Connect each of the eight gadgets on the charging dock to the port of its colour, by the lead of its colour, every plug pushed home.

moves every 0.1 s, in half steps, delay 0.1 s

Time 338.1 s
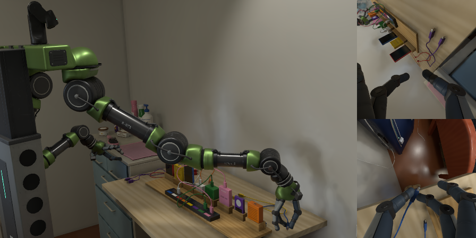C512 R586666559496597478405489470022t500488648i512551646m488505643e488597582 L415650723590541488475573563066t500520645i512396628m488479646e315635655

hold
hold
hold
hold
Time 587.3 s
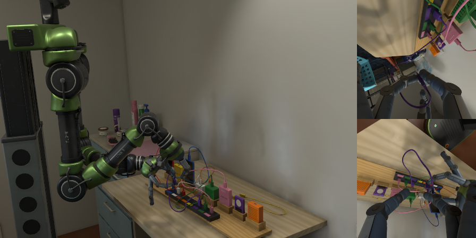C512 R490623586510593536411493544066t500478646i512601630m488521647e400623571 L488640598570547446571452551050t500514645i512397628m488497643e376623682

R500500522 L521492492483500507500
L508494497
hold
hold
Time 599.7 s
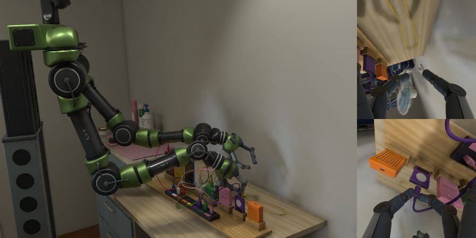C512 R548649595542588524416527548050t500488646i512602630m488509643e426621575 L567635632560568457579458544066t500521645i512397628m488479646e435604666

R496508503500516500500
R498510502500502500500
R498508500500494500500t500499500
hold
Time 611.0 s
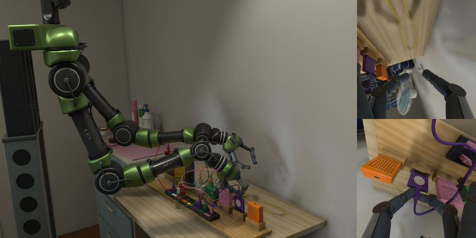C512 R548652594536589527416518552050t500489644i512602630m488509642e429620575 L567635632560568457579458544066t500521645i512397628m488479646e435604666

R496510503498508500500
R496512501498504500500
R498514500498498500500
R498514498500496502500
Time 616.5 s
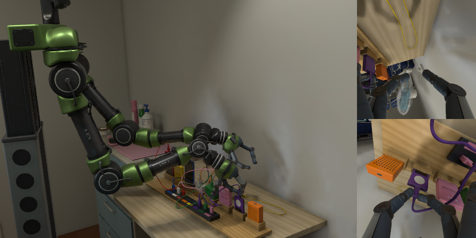C512 R548651595539590518418525551051t500487647i512602630m488507642e428620576 L567635632560568457579458544066t500521645i512397628m488479646e435604666

R494518501498508502500
R496518501498506502500t500502498
R498518500498498502500t500503496
Rt500505495
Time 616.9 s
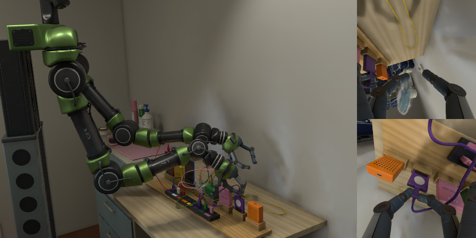C512 R547651595540590517419525553053t500483647i512602630m488505641e428620576 L567635632560567457579458544066t500521645i512397628m488479646e435604666

R498512498498498502500t500513493
R497512496500502502500t500520493
R499510496t500524493
R499502496
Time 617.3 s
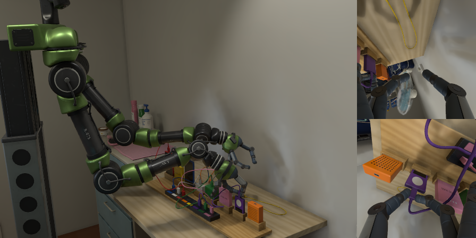C512 R547652596539590517418525552054t500481645i512602630m488503640e428620576 L567635632560567457579458544066t500521645i512397628m488479646e435604666

R498494498
R498494498
Rm500479487
hold
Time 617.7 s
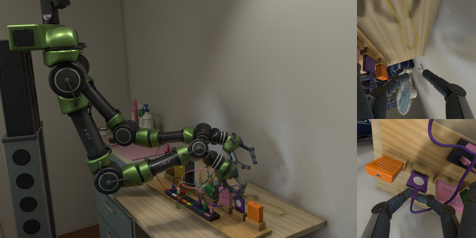C512 R547651595538591517418525552052t500485646i512602630m488505641e428620576 L567635632560568457579458544066t500521645i512397628m488479646e435604666

Rt500519492m500478486
hold
hold
Rt500502498m500499499
Rt500486499m500514501
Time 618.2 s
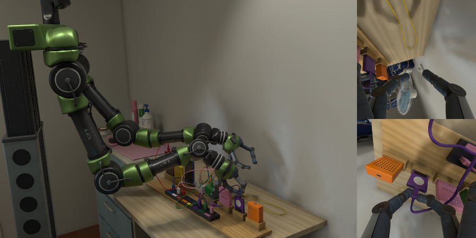C512 R547651595538591517418525552052t500484646i512602630m488506641e428620576 L567635632560568457579458544066t500521645i512397628m488479646e435604666

Rt500482499
Rt500481499m500514501
Rt500498500m500515501
Rt500508500m500507503
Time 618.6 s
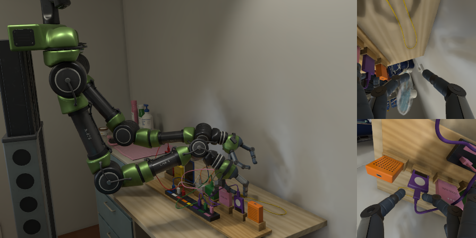C512 R547651595538591517418524552077t500467645i512602630m488521642e428620576 L567635632560568457579458544066t500521645i512397628m488479646e435604666

Rt500512501m500502504
Rt500508500m500498503
hold
hold
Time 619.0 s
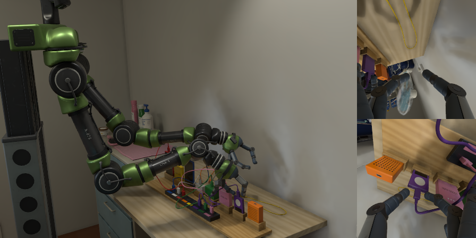C512 R547651595538591517418524552067t500478646i512602630m488522646e428620576 L567635632560568457579458544066t500521645i512397628m488479646e435604666

Rt500501500m500499501
hold
hold
hold
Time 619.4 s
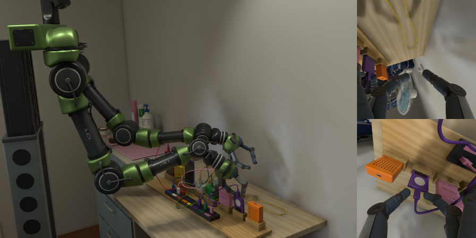C512 R547651595538591517418524552065t500479646i512602630m488521647e428620576 L567635632560568457579458544066t500521645i512397628m488479646e435604666

R496492501 L496502511503498506500
R494486499 L491506522508496513500
R489482496 L487510533511496518500
R487478494 L484512539514496522500
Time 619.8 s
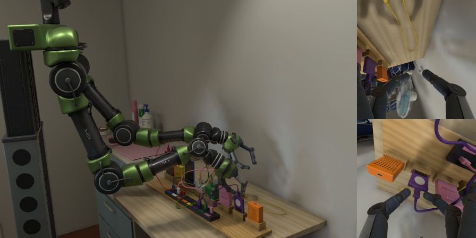C512 R547649595538591517418525552065t500479646i512602630m488521647e428620576 L566636634556572460581461544066t500521645i512397628m488479646e435604667

R484468490 L483514543514496526500
R481456485 L484516547517494528500
R478446479 L482518550519494529500
R478440477 L480520552519494531500
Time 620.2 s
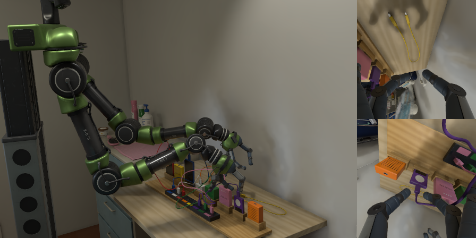C512 R544643592538591517418525552065t500479646i512602630m488521647e426621575 L564640642545584469585470543066t500521645i512397628m488479646e438602668

R482432477 L480526550519494529500
R486428478 L479534546517494530500
R490424479 L478538540516494526500
R491422481 L480536538514494524500
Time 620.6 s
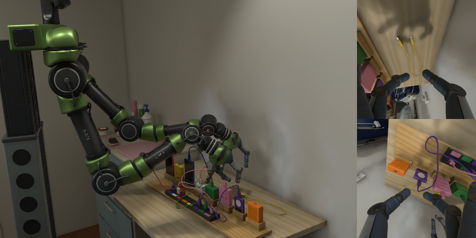C512 R542631588539591517418525552065t500479646i512602630m488521647e428620575 L560645651531593480588481544066t500521645i512397628m488479646e442599668

R490422491 L479536534514496522500
R492422499 L481532534514496522500
R493424505 L483528529511496518500
R493426507 L486522525511496516500
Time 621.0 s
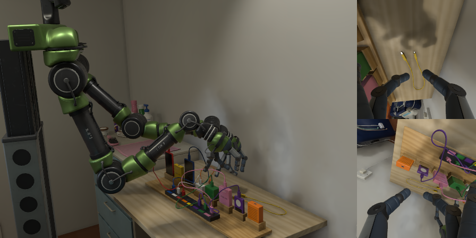C512 R541618587538591517418525552065t500479646i512602630m488521647e433619576 L557652656519597488589489545066t500521645i512397628m488479646e445596668

R493430507 L490514516
R493436507
R493444507
R495452505
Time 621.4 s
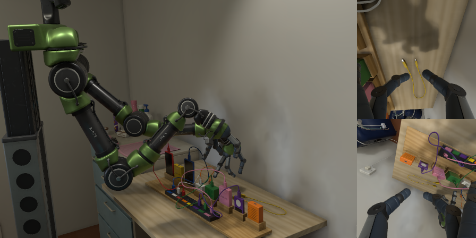C512 R540607588538591517418525552065t500479646i512602630m488521647e439617577 L556654658515599491589491545066t500521645i512397628m488479646e446594668

R496468503
hold
hold
R496498503
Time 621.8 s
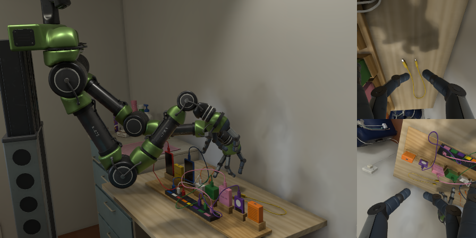C512 R540603588538591517418525552065t500479646i512602630m488521647e441616577 L556654658515599491589491545066t500521645i512397628m488479646e446594668

hold
hold
R498498500
hold
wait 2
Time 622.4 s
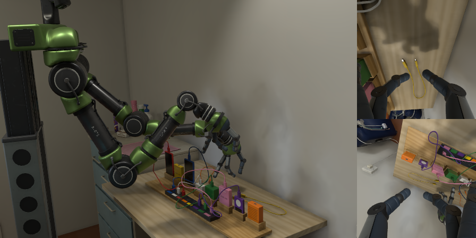C512 R540603588538591517418525552065t500479646i512602630m488521647e441616577 L556654658515598491589491545066t500521645i512397628m488479646e446594668

R498500500
R498510500e502510500 L496508503e504506501
R498526500e502526500 L496524503e504522501
R498542500e500542500 L496544501e504538501
R498550500e500550500 L498552500e504546499
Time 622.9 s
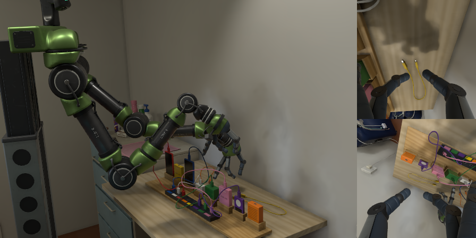C512 R540607588538591517418525552065t500479646i512602630m488521647e441619577 L556658658515599491589491545066t500521645i512397628m488479646e446598668

R498550500e502552502 L498550500e504548499
R496538501e504542501 L498536500e504540501
hold
hold
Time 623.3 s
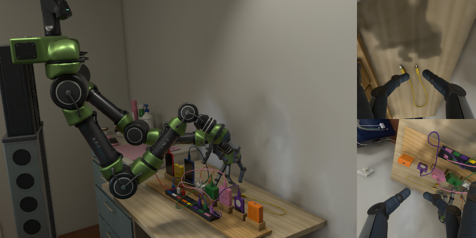C512 R540615588538591517418524552065t500479646i512602630m488521647e441627577 L556665658515599491589491545066t500521645i512397628m488479646e446605668

hold
hold
hold
L498490486507508505500
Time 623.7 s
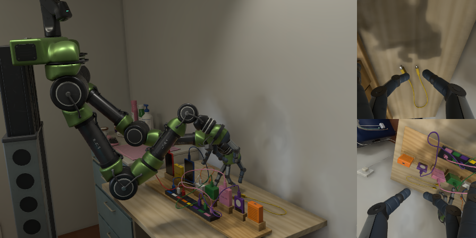C512 R540615588538591517418525552065t500479646i512602630m488521647e441627577 L556665658515598491589491545066t500521645i512397628m488479646e446605668

L495482470511514506500
L485486458511516504500
R498498500 L472498456504512499500
L471510462495506497500
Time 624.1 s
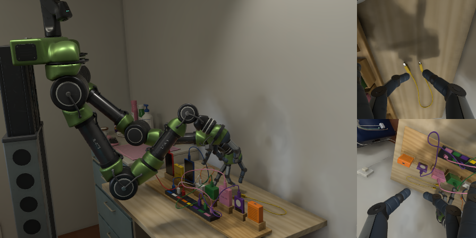C512 R540615588538591517418524552065t500479646i512602630m488521647e441627577 L554663652512599495592491538066t500521645i512397628m488479646e446605665

L479512471487500496500
L489508484
hold
Li500498498
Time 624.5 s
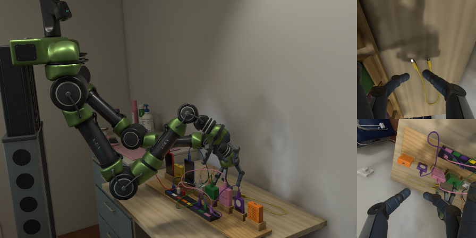C512 R540615588538591517418525552065t500479646i512602630m488521647e441627577 L552665649513599490592492538066t500521645i512398629m488479646e443608665

Li500497497
L495500497500498498500i500496496
Li500498498
Li500499500
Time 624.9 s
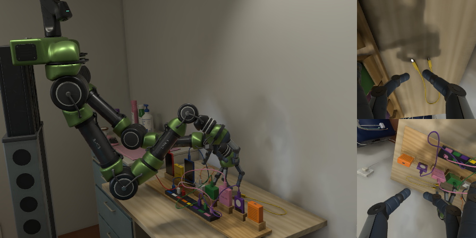C512 R540615588538591517418525552065t500479646i512602630m488521647e441627577 L552665649513599489592492537066t500521645i512398629m488479646e443608665

Li500502502
R503500491503504504500 L504492501504492499500i500502502
R512504474508512511500 L517478507510484498500i500499499
R527508453515522518500 L538452520513472496500i500497497
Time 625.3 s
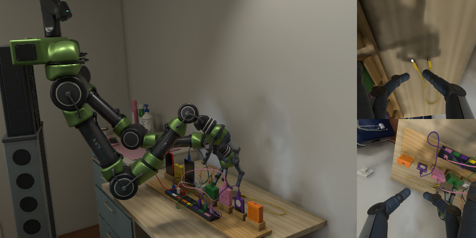C512 R540615587537591518419522555065t500479646i512602630m488521647e443626577 L552664650513599492591491539066t500521645i512397629m488479646e444607665

R541512432524530522500 L556424531511456490500i500498498
R552514420530536521500 L564402542502444486500i500499499
R555516418534540519500 L563392548489440482500
R554516420533542517500 L555384548474440478500i500501500
